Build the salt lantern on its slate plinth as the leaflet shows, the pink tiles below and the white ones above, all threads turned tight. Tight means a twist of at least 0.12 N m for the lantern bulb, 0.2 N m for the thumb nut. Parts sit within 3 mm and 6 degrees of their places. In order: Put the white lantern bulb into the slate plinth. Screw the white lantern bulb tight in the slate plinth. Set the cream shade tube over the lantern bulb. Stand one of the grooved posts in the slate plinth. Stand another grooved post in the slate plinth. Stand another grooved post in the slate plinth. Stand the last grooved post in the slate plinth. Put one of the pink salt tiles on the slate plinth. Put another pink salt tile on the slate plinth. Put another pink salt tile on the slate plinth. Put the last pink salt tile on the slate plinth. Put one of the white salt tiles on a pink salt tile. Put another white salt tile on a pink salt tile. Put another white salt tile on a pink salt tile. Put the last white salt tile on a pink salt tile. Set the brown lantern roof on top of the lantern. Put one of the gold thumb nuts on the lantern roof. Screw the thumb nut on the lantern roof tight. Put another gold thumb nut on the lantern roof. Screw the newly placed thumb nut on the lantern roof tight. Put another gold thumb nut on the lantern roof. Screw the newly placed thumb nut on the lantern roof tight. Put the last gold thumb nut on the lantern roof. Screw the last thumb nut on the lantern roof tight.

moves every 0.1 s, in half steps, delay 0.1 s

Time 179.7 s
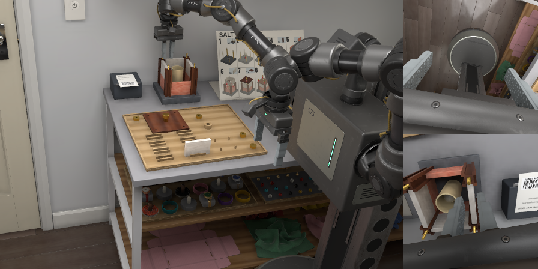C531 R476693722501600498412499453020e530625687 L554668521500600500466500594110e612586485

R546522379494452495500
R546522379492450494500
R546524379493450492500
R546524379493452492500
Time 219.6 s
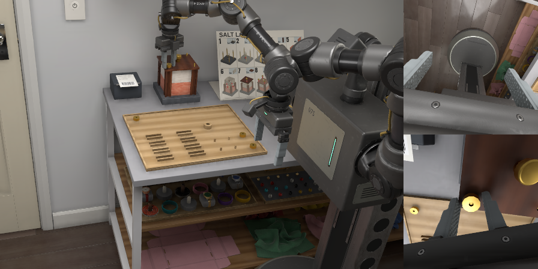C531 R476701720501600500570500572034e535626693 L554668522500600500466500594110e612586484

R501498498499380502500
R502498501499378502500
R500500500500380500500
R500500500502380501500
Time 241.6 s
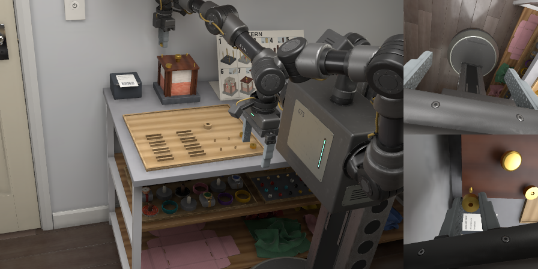C531 R468690747500600500556500417024e525640697 L546668518500600500466500594110e603586481

R498530499
R498536499
R498532499
R498524499
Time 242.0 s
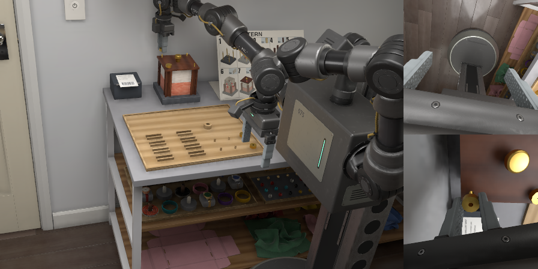C531 R467696747500600500556500417024e524640697 L546668518500600500466500594110e603586481

R501516498
R501508498
hold
R500504500500500500500
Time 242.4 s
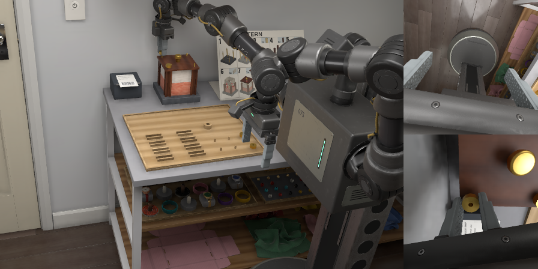C531 R467698747500600500556500417024e524640697 L546668518500600500466500594110e603586481

hold
hold
R498504499
R498510499500504500500
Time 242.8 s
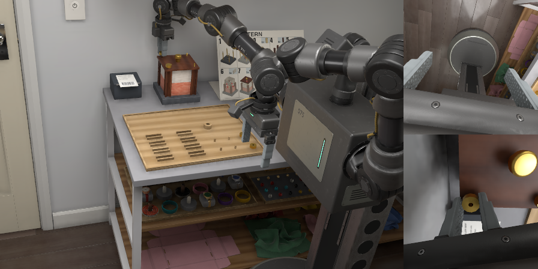C531 R467699747500600500556500417024e524640697 L546668518500600500466500594110e603586481

R498510499500524500500
R498504499500534500510
R498502499500484500500
R498502499500420500500
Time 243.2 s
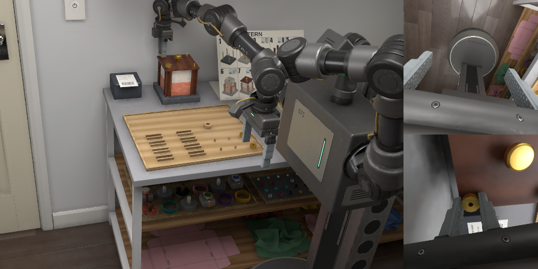C531 R467700747500600500545500410029e523640696 L546668518500600500466500594110e603586481

R500500500500386500500
R502500501499380502500
R502500501499380502500
R503500500500380500500
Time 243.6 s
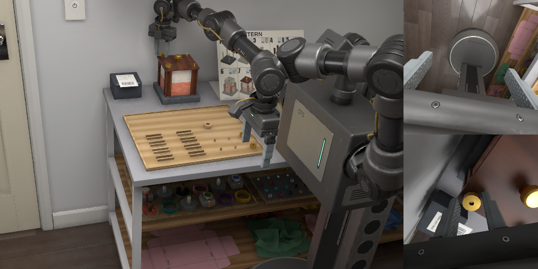C531 R467701747500600500596500472034e524646700 L546668518500600500466500594110e603586481

R501500498500382500500
R501498498498380499500
R500498500500380497500e502510501
R500498500500398500479
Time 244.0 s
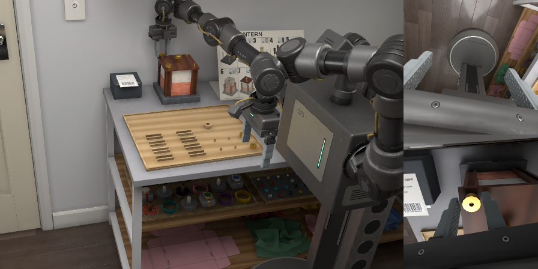C531 R467700747500600500582500557034e524653702 L546668518500600500466500594110e603586481

R500500497500478500500
R500500500500568500500
R500498500500612500500e497470490
R498498499500620500500
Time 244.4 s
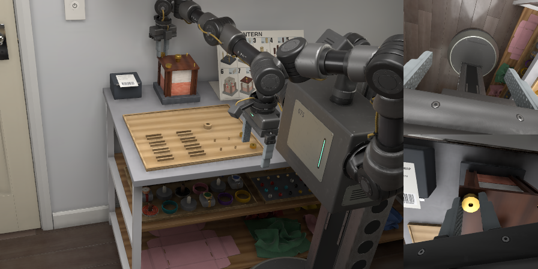C531 R467701747500600500584500554024e524652702 L546668518500600500466500594110e603586481

R498498499500622500500
R498498499500622500500
R498498499500620500500
R498498499500622500500
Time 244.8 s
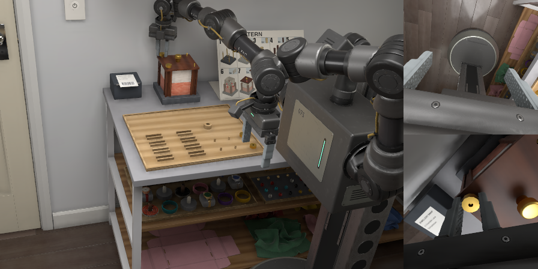C531 R467701747500600500595500468024e524645699 L546668518500600500466500594110e603586481

R498498499500622500500
R498498499500606500510
R498498499500522500500
R498498499500432500500
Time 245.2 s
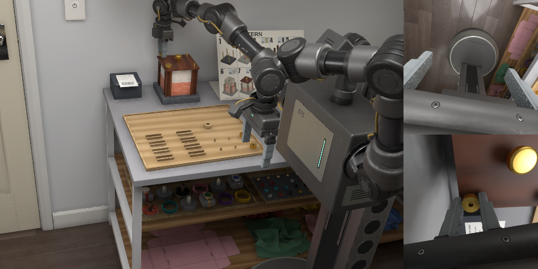C531 R467701747500600500547500411025e523638695 L546668518500600500466500594110e603586481

R500500500500388500500
R500500500500380500500
R501500498500380500500
R501500498500380500500
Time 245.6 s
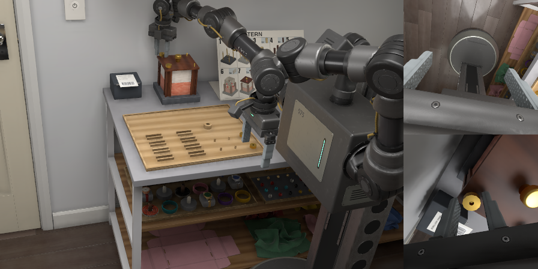C531 R467700747500600500596500472034e524643698 L546668518500600500466500594110e603586481

R500500500500380500500
R502500501498380499500
R503500500498382499500
R501500498500396500479
